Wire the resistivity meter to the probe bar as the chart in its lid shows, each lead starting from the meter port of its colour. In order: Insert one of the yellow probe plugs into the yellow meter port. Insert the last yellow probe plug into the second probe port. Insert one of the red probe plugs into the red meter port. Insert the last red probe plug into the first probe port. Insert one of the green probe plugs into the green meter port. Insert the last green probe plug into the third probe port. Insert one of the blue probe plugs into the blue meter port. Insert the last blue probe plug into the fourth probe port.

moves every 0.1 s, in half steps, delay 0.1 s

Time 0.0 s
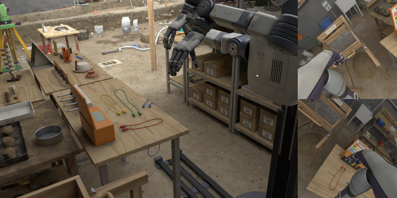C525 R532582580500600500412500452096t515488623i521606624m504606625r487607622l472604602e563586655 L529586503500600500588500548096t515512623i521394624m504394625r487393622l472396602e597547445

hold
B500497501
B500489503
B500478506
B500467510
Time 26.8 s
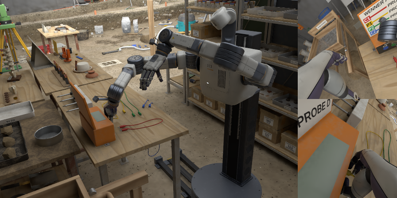C525 R432689595495599487458510590013t517527607i518567608m506544575r490541566l478539560e473627656 L496621559500600500577500563096t515512623i521394624m504394625r487393622l472396602e573581514

R510446518501486501500e501472531
R512440525503476500500e506466547
R511446532503468500500
R511458535503462500500
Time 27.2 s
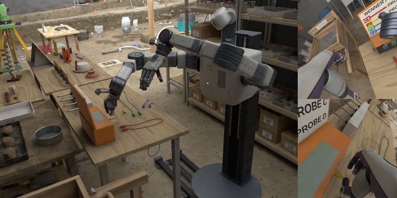C525 R435677599497599487445509583013t517527607i518567608m506544575r490541566l478539560e474621665 L497621558500600500577500563096t515512623i521394624m504394625r487393622l472396602e573581514

R512476534503464500500
R509490525501472501500
R506498517500482500500
hold
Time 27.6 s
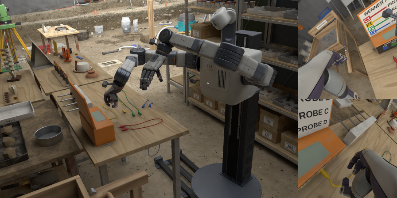C525 R437672606499599488427507568013t517527607i518567608m506544575r490541566l478539560e476620675 L497621559500600500577500563096t515512623i521394624m504394625r487393622l472396602e573581514

hold
hold
Rt500499501i499501502
Rt501493508i499509510m499501511
Rt501480517i501523517m498514534
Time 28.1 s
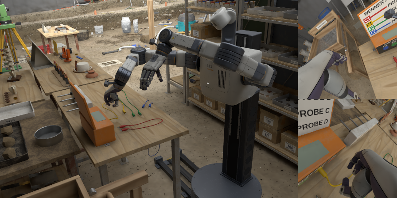C525 R437672606500599488426508567014t517527608i517568610m506544575r490541566l478539560e476620675 L497621559500600500577500563096t515512623i521394624m504394625r487393622l472396602e573581514

Rt499469515i503532513m499544547
Rt500469507i505524505m501557536
Rt498482500i506511500m502540514
Rt498492498i504505499m501524501
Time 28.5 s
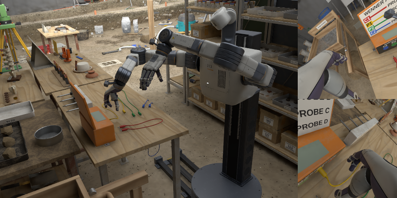C525 R437672606500599488426508567089t517492624i520602625m505592626r490541566l478539560e476620675 L496621559500600500577500563096t515512623i521394624m504394625r487393622l472396602e573581514

Rt498497499
Rm500506500
hold
R501500501501498501500t500515502i500491501m500490500
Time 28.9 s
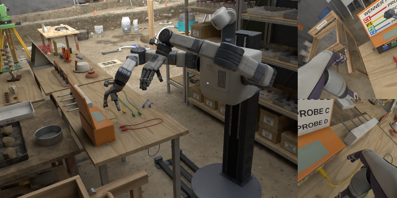C525 R437672606500599488426508567096t515488623i523605624m506606625r490541566l478539560e476620675 L496621559500600500577500563096t515512623i521394624m504394625r487393622l472396602e573581514

R505502510501490501500t500516502i500488501m500488500
R508504518501482501500t500514501i500488500m500489500
R512506528501474501500t500509500i500490500m500488500
R515506534501466501500t500509499i500489500m500488500
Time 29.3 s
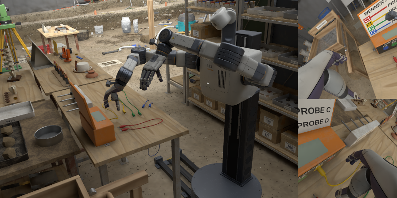C525 R438673608500599489420506560073t515504625i523592625m506594625r490541566l478539560e478621681 L496621558500600500577500563096t515512623i521394624m504394625r487393622l472396602e573581514

R518508542501458501500t500511500i500488500m500488500
R520510546501454501500t500510500i500489500m500488500
R521510547501452501500t500510500i500488500m500488500
R521510547500452503500t500509500i500488500m500488500
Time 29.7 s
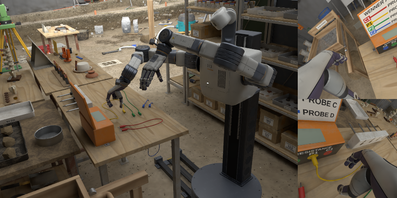C525 R442675618502600491405505532046t515516625i523577626m506577626r490541566l478539560e487622697 L496621559500600500577500563096t515512623i521394624m504394625r487393622l472396602e573581514

R520510546502454504500t500509500i500494500m500495500
R521514545502454504500t500503500i500496500m500495500
R523522546500452503500t500501499m500498499
R521528547500454503500t501509497i500493498m500494498r500500499l500500499
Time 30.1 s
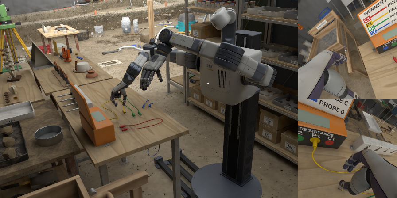C525 R447678628502600493400502497028t515525625i523568626m506568626r490541566l478539560e500624713 L496621559500600500577500563096t515512623i521394624m504394625r487393622l472396602e573581514

R518530545500458503500t500504499i500498499m500498499r500499500l501500500
R517528535499464501500t500509498i500496499m500496499r500500498l501500498e553506537
R511522524499474501500t501514496i499494498m500494498r500500497l501500497e538506524
R505514515500484500500t500496501i500503501m500502501r500500501l500500501e523504513
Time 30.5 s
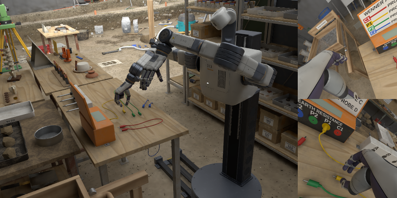C525 R451684636502600493405500468016t515533622i523563624m506564624r490540565l479539558e512625722 L497621559500600500577500563096t515512623i521394624m504394625r487393622l472396602e573582514

R503508508500492500500l500500502e513500507
R502504504500496500500e507502501
R501502501
hold
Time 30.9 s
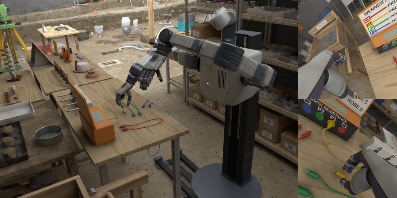C525 R452685638503600493407500462024t515527624i523567625m506566625r490540566l479539560e513625723 L497621559500600500577500563096t515512623i521394624m504394625r487393622l472396602e573581514

hold
hold
R490516496
R481532493
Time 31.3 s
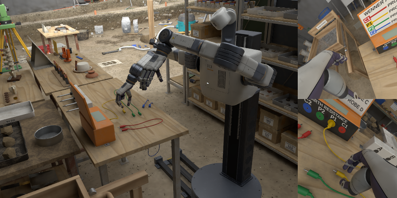C525 R451687638503600493407500463025t515527624i523567625m506566625r490540566l479539560e512625722 L497621559500600500577500563096t515512623i521394624m504394625r487393622l472396602e573581514

R484536493500498500500
R494530497
R499522501
R501516501
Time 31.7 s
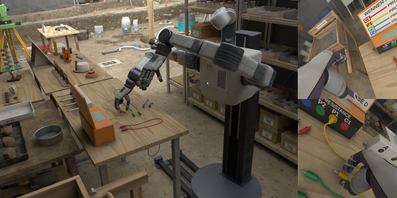C525 R449693637503600493408500462025t515527624i523567625m506566625r490540566l479539560e510625720 L496621559500600500577500563096t515512623i521394624m504394625r487393622l472396602e573581514

R500512500
R500508500
R500504500
Rm500502501
hold
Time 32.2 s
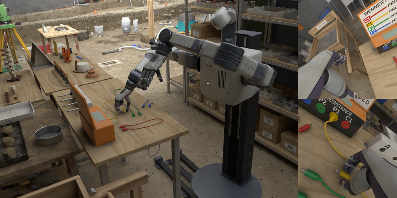C525 R449695637502600493408500462024t515527624i523567625m506566624r490540566l479539560e509625720 L497621559500600500577500563096t515512623i521394624m504394625r487393622l472396602e573581514

Rm501502501
Rt500504500i500495500m501497501
Rm500497501
Ri500495500m500496501
Rt500503500i500495500m500496500
Ri500495500m500495500
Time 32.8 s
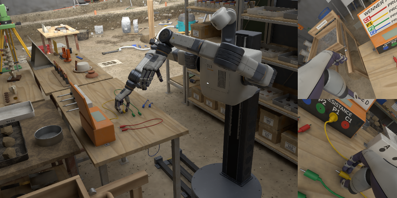C525 R449694637502600493408499462016t516530624i523561625m506562625r490540566l479539560e509625720 L497621558500600500577500563096t515512623i521394624m504394625r487393622l472396602e573581514

Rt499503500i500495500m500495500
Rt499503501i500496500
Rt500498500i500500499m500496500
Rt501510497i499494498m499497499r500500499l500500499
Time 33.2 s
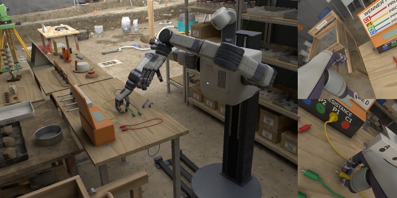C525 R449694637502600493408499462011t515532625i524557626m507558625r490540566l479539560e509625720 L497621559500600500577500563096t515512623i521394624m504394625r487393622l472396602e573581514

Rt502521492i498489496m499492496r500500497l500500497
Rt503530487i497485494m499489494
R501494501t503528488r500500497l501500497
R500484503500502500500t503528488i497485494m499488494r500500497
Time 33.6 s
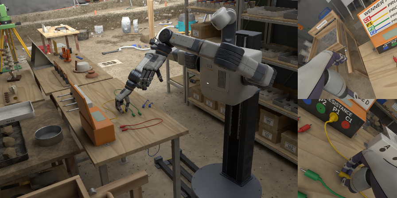C525 R449694637502600493408500462008t515534624i523556625m506557624r490540563l479539557e509625720 L497621559500600500577500563096t515512623i521394624m504394625r487393622l472396602e573581514

R497464503500504500500r500500497l501501498
R495446506501506499500r500500497l500500498
R488436513500514497500
R478438520501522496500r500501497l500500498
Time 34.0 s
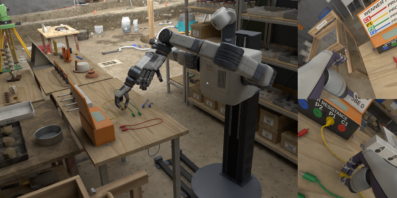C525 R448686638503600494406500465007t515534624i523556626m505557624r490540560l479540554e511624721 L497621559500600500577500563096t515512623i521394624m504394625r487393622l472396602e573581514

R467452532503532494500
R459466541501540493500
R452478548501546493500r499501498l500501499
R451488552500550492500
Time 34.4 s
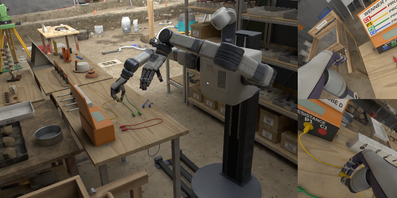C525 R441676646506600493401505491007t515534624i523556626m505557624r490541558l479540553e509624720 L496621559500600500577500563096t515512623i521394624m504394625r487393622l472396602e573581514

R449494554500552492500
R449498554500552492500r500502499l500501499
R451500552500552492500
R451502552498552490500
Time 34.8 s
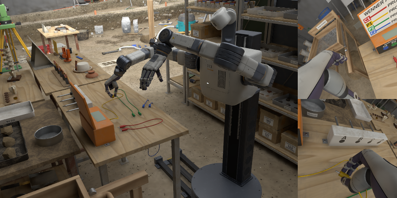C525 R430675657509599489405512529007t515534624i523556626m505557624r490543556l478541551e505624717 L496621559500600500577500563096t515512623i521394624m504394625r487393622l472396602e573581514

R449502554497552492500
R451502552496550493500
R453510552497550494500
R455520551497548494500
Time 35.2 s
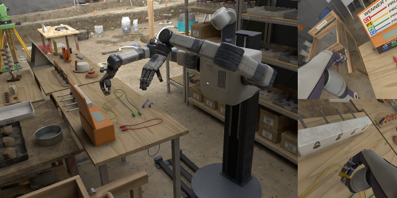C525 R419675668510598482424519562007t515534624i523556626m505557624r490543556l478542551e499623712 L496621559500600500577500563096t515512623i521394624m504394625r487393622l472396602e573581514

R457532545496544496500
R462538541496540496500
R473534532497528497500
R484524520497518500500
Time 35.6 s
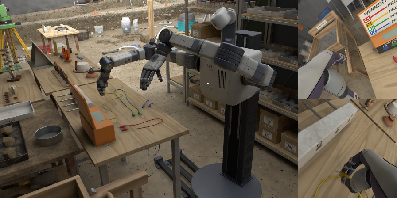C525 R411682678507597476448524582007t515534624i523556626m505557624r490543556l478542551e494624707 L496621559500600500577500563096t515512623i521394624m504394625r487393622l472396602e573581514

R490514510499510501500
R495506506500506500500
R499502501
hold
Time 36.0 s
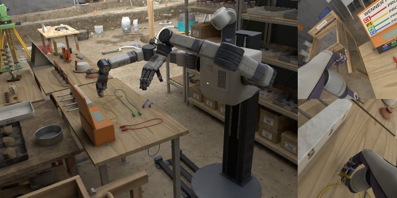C525 R409685680506597475454525585007t515534624i523556626m505557624r490543556l478542551e493625706 L497621559500600500577500563096t515512623i521394624m504394625r487393622l472396602e573581514

hold
Ri497484493
hold
hold
R473500488499502501500
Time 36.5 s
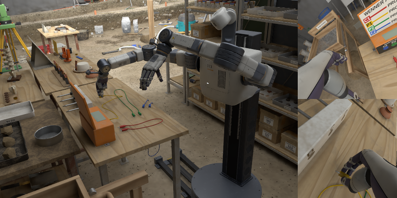C525 R409685680506597475454525585007t515534624i524556625m505557624r490543556l478542551e493625706 L496621559500600500577500563096t515512623i521394624m504394625r487393622l472396602e573581514

R447500475499504501500
R440502468
R450502472501502501500
R463500478
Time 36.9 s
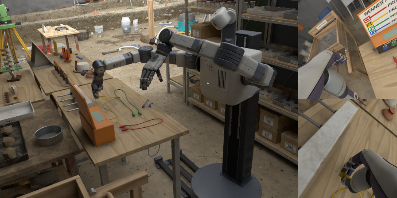C525 R399685675505597474455525586007t515534624i524556625m505557624r490543556l478542551e485626694 L496621558500600500577500563096t515512623i521394624m504394625r487393622l472396602e573581514

R473498485
R480500489
R484500491
R484500491
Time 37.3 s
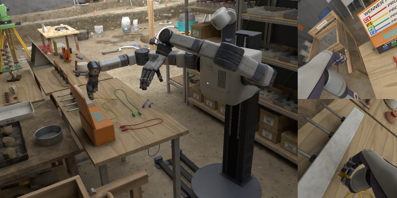C525 R393685672504597475455525586007t515534624i524556625m505557624r490543556l478542551e481626688 L497621559500600500577500563096t515512623i521394624m504394625r487393622l472396602e573581514

R486500489
R485500486499504501500
R484500482499508501500
R487502479499508501500
